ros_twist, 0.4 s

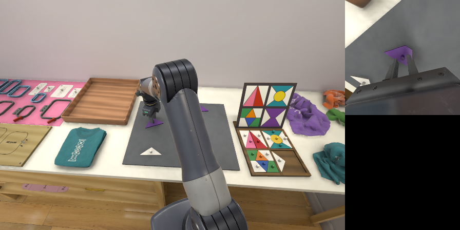R 603 74 48, 1 0 -100, 82 -57 0, 25. Base. Camera 18 131 690, 66 -19 -73, -28 -96 0

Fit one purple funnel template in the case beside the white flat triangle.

twist: {linear: {x: -0.001, y: -0.002, z: -0.043}, angular: {x: 0.00, y: 0.00, z: 0.00}}
gripper: {position: 0.025}
cmd_vel: {linear: {x: 0.000, y: 0.000}, angular: {z: 0.000}}
